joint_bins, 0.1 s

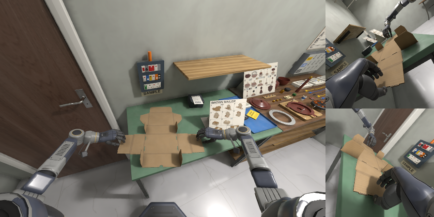R joints 59 40 -56 57 95 -85 -95, 496 -255 24, 12 41 -91, 27 87 42, 30, tips 15 25 124, 21 70 125, 4 69 125, -12 70 122, -28 72 109. L joints 70 50 -84 58 117 -73 -99, 483 276 22, 14 -40 -91, -30 86 -42, 31, tips 15 -24 125, 21 -69 125, 4 -70 125, -12 -70 122, -28 -72 109. Torso joints 582. Base. Head 0 43. Camera 116 0 669, 73 0 -68, 0 -100 0

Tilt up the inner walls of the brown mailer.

128 126 128 130 127 129 130 86 128 128 128 128 128 128 128 128 128 128 128 128 128 128 128 128 127 128 131 127 130 130 81 128 128 128 128 128 128 128 128 128 128 128 128 128 128 128 128 128 128 128 128 128
